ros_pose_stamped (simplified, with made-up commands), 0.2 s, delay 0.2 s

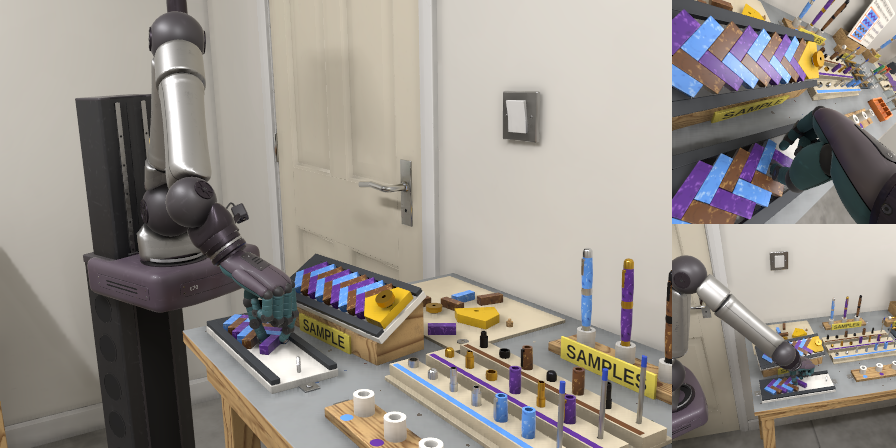R 486 -140 894, 0 1 -100, 93 36 0, 11, tips 15 29 124, 15 65 125, 6 44 70, -10 41 64, -22 40 56. Base. Camera 1246 -856 1295, -64 74 -22, 76 65 -4
pose: {position: {x: 0.4858, y: -0.1395, z: 0.8940}, orientation: {x: -0.567, y: -0.824, z: -0.002, w: 0.002}}
gripper: {position: 0.0106}
thumb: {thumb_x: 0.0146, thumb_y: 0.0285, thumb_z: 0.1245}
index: {index_x: 0.0149, index_y: 0.0648, index_z: 0.1254}
middle: {middle_x: 0.0065, middle_y: 0.0435, middle_z: 0.0703}
ring: {ring_x: -0.0098, ring_y: 0.0408, ring_z: 0.0637}
little: {little_x: -0.0218, little_y: 0.0399, little_z: 0.0564}
base: {forward: 0.0000, left: 0.0000, turn_left: 0.000}

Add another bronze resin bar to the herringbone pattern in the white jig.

pose: {position: {x: 0.5062, y: -0.0954, z: 0.9554}, orientation: {x: -0.513, y: -0.858, z: -0.002, w: 0.001}}
gripper: {position: 0.0109}
thumb: {thumb_x: 0.0147, thumb_y: 0.0283, thumb_z: 0.1245}
index: {index_x: 0.0144, index_y: 0.0654, index_z: 0.1259}
middle: {middle_x: 0.0065, middle_y: 0.0434, middle_z: 0.0729}
ring: {ring_x: -0.0099, ring_y: 0.0408, ring_z: 0.0656}
little: {little_x: -0.0218, little_y: 0.0398, little_z: 0.0587}
base: {forward: -0.0001, left: -0.0002, turn_left: 0.000}
